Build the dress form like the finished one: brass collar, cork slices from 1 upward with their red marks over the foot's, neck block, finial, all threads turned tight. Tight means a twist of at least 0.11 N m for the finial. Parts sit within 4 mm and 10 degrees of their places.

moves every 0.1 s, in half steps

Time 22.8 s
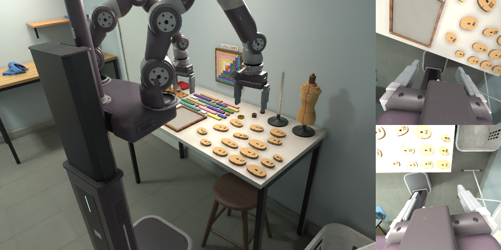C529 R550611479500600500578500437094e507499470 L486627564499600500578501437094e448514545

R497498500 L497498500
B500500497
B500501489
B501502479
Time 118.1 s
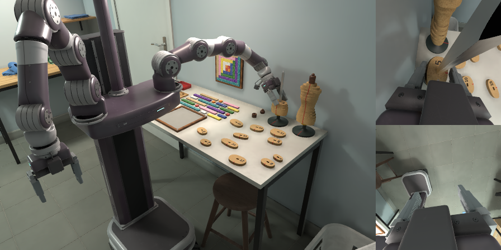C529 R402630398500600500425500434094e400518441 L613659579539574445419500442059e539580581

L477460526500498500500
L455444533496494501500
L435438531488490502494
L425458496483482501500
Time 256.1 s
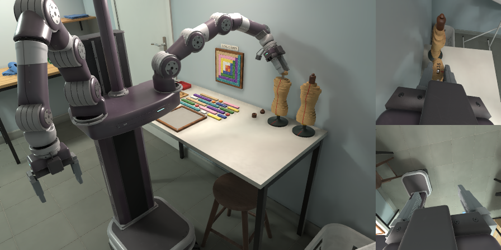C529 R402630398500600500425500434094e400518441 L613617579539574445419500442029e533553578

L499532498
L499526498
L497514500
L497506500
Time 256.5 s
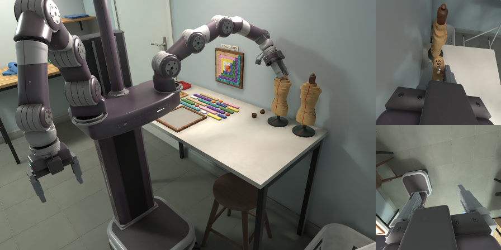C529 R402630398500600500425500434094e400518441 L613623579539574445419500442029e534556578

hold
L497500500
hold
hold
L499500498501500502510
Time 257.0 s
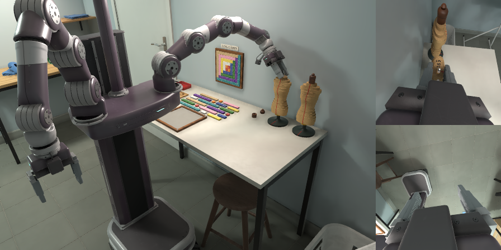C529 R402630398500600500425500434094e400518441 L613623579539574445419500442031e534556578

L499500498501500502509
hold
hold
L492488506
L484472518
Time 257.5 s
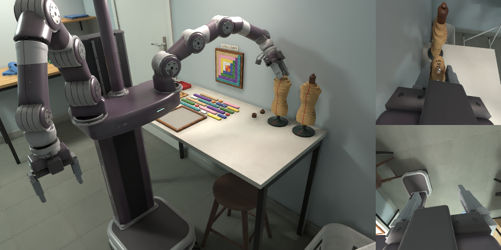C529 R402630398500600500425500434094e400518441 L613623579539575446419500442038e534556578

L465454533503506495500
L442442543508518488500
L427458537515536478497
L421490519525554467500
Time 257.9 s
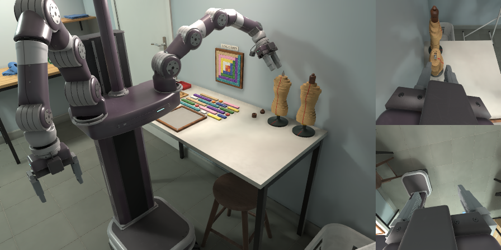C529 R402630398500600500425500434094e400518441 L603614587538574445412511453035e527547581

L427520507532566460500
L437534504532570457500
L448546503532572457500
L457554504532572457500
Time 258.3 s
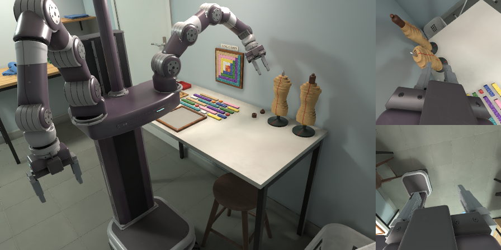C529 R402630398500600500425500434094e400518441 L589620588534576445411545506035e522543582

L464560503532574454500
L468566502531576452500
L474570503531578452500
L481572505531580452500
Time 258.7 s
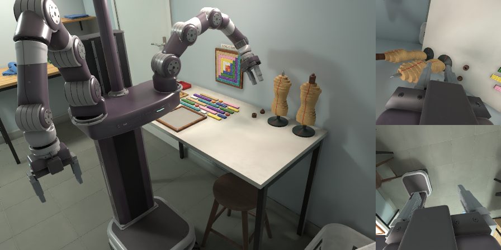C529 R402630398500600500425500434094e400518441 L583632588530577444442561554035e522548585

L489574509530582451500
L496574511527582450500
L501572514527582450500
L502572516526584449500
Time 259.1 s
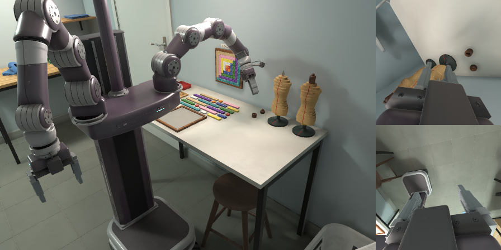C529 R402630398500600500425500434094e400518441 L581648590524579444507556583035e526561588

L504572518523584449500
L506572521523584449500
L508566519521578453500
L508556517518568458500
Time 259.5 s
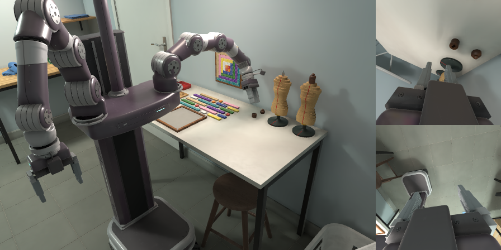C529 R402630398500600500425500434094e400518441 L583666595518581444576524560035e529578591

L504544512514552466500
L502530509510536474500
L501518504508522484500
L500510503505514491500
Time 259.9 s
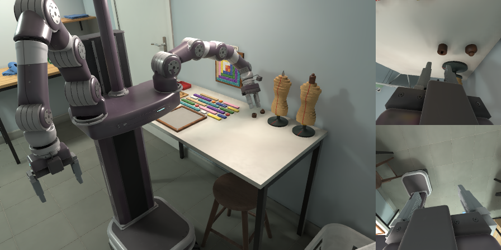C529 R402630398500600500425500434094e400518441 L583673597517581445593505536035e530587592

L501504502503508495500
L500502500502506496500
L500500500
hold
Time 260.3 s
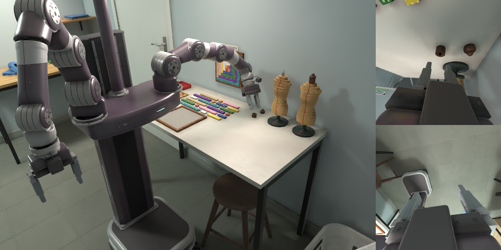C529 R402630398500600500425500434094e400518441 L584675597517582445595500530035e530589592

hold
hold
L499518498
L499536498
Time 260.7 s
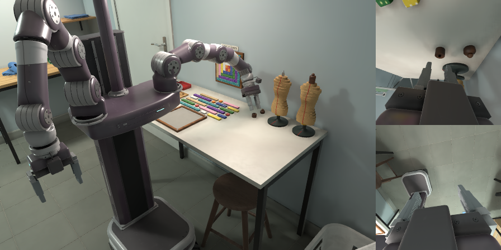C529 R402630398500600500425500434094e400518441 L584676597517582446595500530035e530590592

L499542498
L500538500
L500530500
L497520500
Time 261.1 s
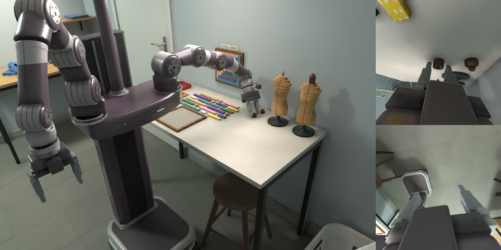C529 R402630398500600500425500434094e400518441 L584685597517582445595500530035e530600591

L497512500
L500506500
hold
hold
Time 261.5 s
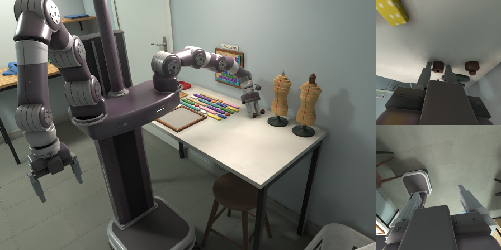C529 R402630398500600500425500434094e400518441 L584687597517582445595500530035e529602591

L497498500500500500481
hold
hold
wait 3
L499480498
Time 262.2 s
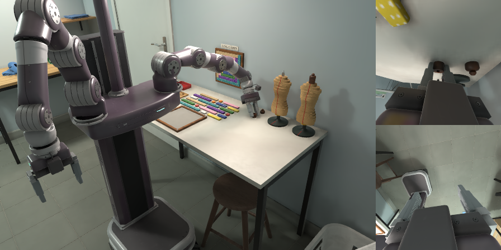C529 R402630398500600500425500434094e400518441 L584687597517582445595500530026e529602591

L499458498
L499424498
L496398498
L495380497498500501500
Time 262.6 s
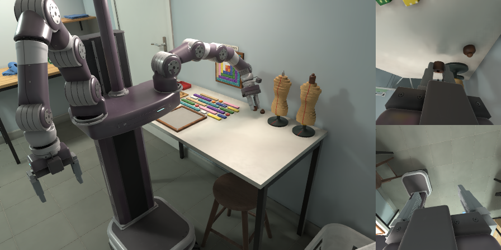C529 R402630398500600500425500434094e400518441 L584673597518582446595500531026e530586591

L495374497495500504500
L496372498
L496374498497500502500
L498372497
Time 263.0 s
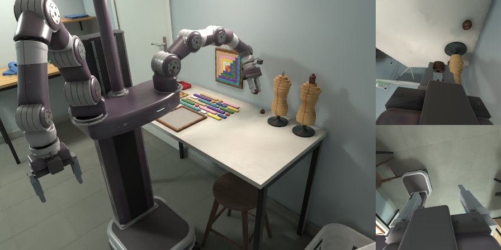C529 R402630398500600500425500434094e400518441 L584647597517582445595502532026e527566590

L498370497
L496370498
L497372500499502498500
L497388500500502497500
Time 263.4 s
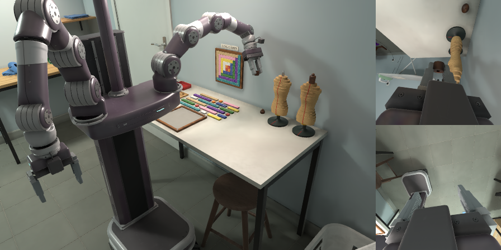C529 R402630398500600500425500434094e400518441 L584623597517581445595502532026e524551587

L500404500502502499500
L500432500
L500458500500502500500
L499478498
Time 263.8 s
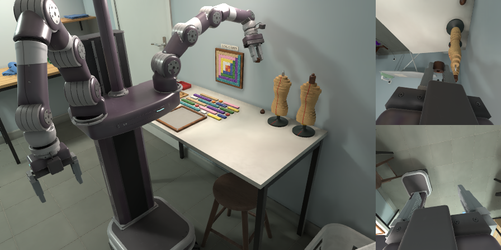C529 R402630398500600500425500434094e400518441 L584605597517582445595500531026e522546585

L499488498
L497492500
L497496500
hold
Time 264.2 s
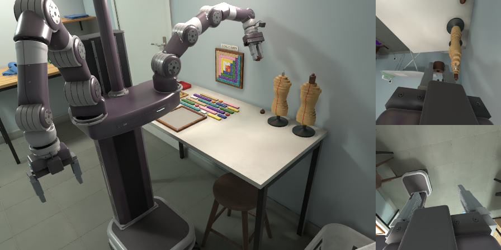C529 R402630398500600500425500434094e400518441 L584604597517582445595501530026e522546585

hold
B504500500
B516500500
L500498497 B532499499
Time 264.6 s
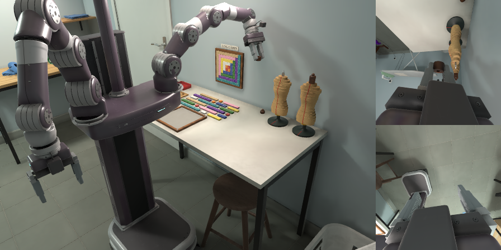C529 R404629396501600499425500434094e402518439 L585603595518581444595500530026e524546583

B545498499
B551498499
B550499499
B541499499
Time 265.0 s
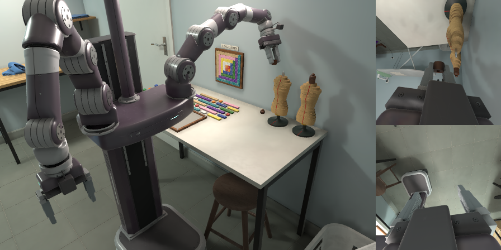C529 R417630379500600500425500434094e415518423 L599604578517582445595501530026e537546567

B526499499
hold
hold
hold
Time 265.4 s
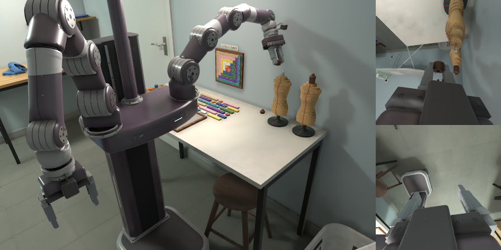C529 R420630376500600500425500434094e418517419 L603604574517582445595500530026e541546562

hold
hold
hold
hold
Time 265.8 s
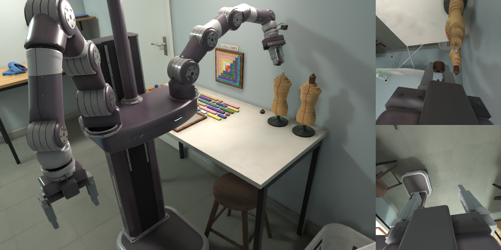C529 R420630375500600500425500434094e418518418 L603604574517582445595501530026e541546562

hold
L499502521502488499500
L507506541502474499500
L510508551502466499500
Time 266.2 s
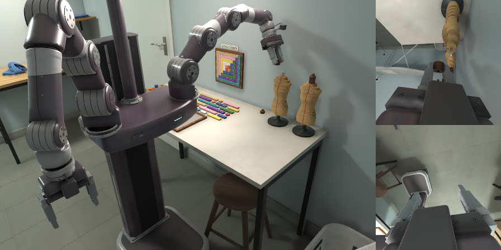C529 R420630375500600500425500434094e419518418 L604605579523582448591500541026e540546564

L510510551502466499500
L508512539502474499500
L507512525502482499500
L506508513500490500500
